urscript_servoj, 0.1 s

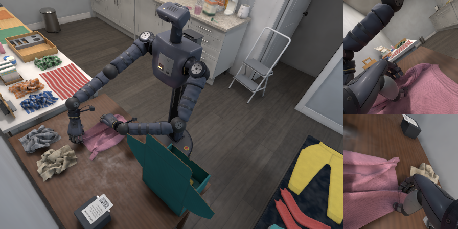R joints 66 4 -49 26 66 -62 -40, 704 -86 24, -12 -7 -99, 62 77 -14, 38, tips 15 20 124, 21 73 125, 4 73 125, -13 73 121, -28 75 109. L joints 45 18 -62 71 111 -48 -74, 517 -82 29, -2 -50 -86, -2 86 -50, 38, tips 15 -20 124, 21 -74 125, 4 -73 125, -13 -73 122, -27 -75 109. Torso joints 703. Base. Camera 959 757 1057, -56 -43 -71, -69 72 11
servoj([1.1459, 0.0687, -0.8567, 0.4612, 1.1569, -1.0808, -0.7057]) # right
rq_move(154) # right
set_thumb([0.015, 0.020, 0.124]) # right
set_index([0.021, 0.073, 0.125]) # right
set_middle([0.004, 0.073, 0.125]) # right
set_ring([-0.013, 0.073, 0.121]) # right
set_little([-0.028, 0.075, 0.109]) # right
servoj([0.7891, 0.3149, -1.0846, 1.2390, 1.9317, -0.8377, -1.2891]) # left
rq_move(155) # left
set_thumb([0.015, -0.020, 0.124]) # left
set_index([0.021, -0.074, 0.125]) # left
set_middle([0.004, -0.073, 0.125]) # left
set_ring([-0.013, -0.073, 0.122]) # left
set_little([-0.027, -0.075, 0.109]) # left
set_torso([0.703])
set_base([0.000, 0.000, 0.0000])

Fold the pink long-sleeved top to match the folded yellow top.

servoj([1.1484, 0.0667, -0.8560, 0.4546, 1.1575, -1.0802, -0.7087]) # right
rq_move(157) # right
set_little([-0.028, 0.076, 0.110]) # right
servoj([0.7885, 0.3169, -1.0841, 1.2407, 1.9315, -0.8383, -1.2888]) # left
rq_move(158) # left
set_thumb([0.015, -0.021, 0.125]) # left
set_index([0.021, -0.073, 0.126]) # left
set_middle([0.004, -0.072, 0.125]) # left
set_ring([-0.012, -0.072, 0.121]) # left
set_little([-0.027, -0.075, 0.110]) # left
set_base([0.000, 0.000, 0.0001])
